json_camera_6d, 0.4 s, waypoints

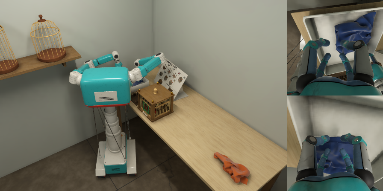R -54 -175 2430, 2 80 60, -100 -2 7, 40, tips 0 -26 123, 27 0 124, 0 27 123, -27 0 123. L -257 -267 2416, 17 73 66, 29 -68 67, 38, tips 0 26 123, 26 0 123, 0 -26 123, -26 0 123. Base. Camera 1353, -2 -81 -59
{"right": {"position": [-0.054, -0.175, 2.430], "rotation": [-0.074, 0.595, -0.800, -0.997, -0.025, 0.074], "gripper": 0.040, "thumb": [0.000, -0.026, 0.123], "index": [0.027, 0.000, 0.124], "middle": [0.000, 0.027, 0.123], "ring": [-0.027, 0.000, 0.123]}, "left": {"position": [-0.257, -0.267, 2.416], "rotation": [-0.941, -0.082, 0.329, 0.294, -0.678, 0.673], "gripper": 0.038, "thumb": [0.000, 0.026, 0.123], "index": [0.026, 0.000, 0.123], "middle": [0.000, -0.026, 0.123], "ring": [-0.026, 0.000, 0.123]}, "base": [0.000, 0.000, 0.000]}

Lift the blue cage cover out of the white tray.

{"right": {"position": [-0.040, -0.149, 2.456], "rotation": [-0.058, 0.594, -0.803, -0.998, -0.015, 0.061], "gripper": 0.040, "thumb": [0.000, -0.027, 0.123], "index": [0.027, 0.000, 0.124], "middle": [0.000, 0.027, 0.123], "ring": [-0.027, 0.000, 0.123]}, "left": {"position": [-0.257, -0.266, 2.416], "rotation": [-0.941, -0.082, 0.329, 0.294, -0.678, 0.673], "gripper": 0.038, "thumb": [0.000, 0.026, 0.123], "index": [0.027, 0.000, 0.123], "middle": [0.000, -0.026, 0.123], "ring": [-0.026, 0.000, 0.123]}, "base": [0.000, 0.000, 0.000]}
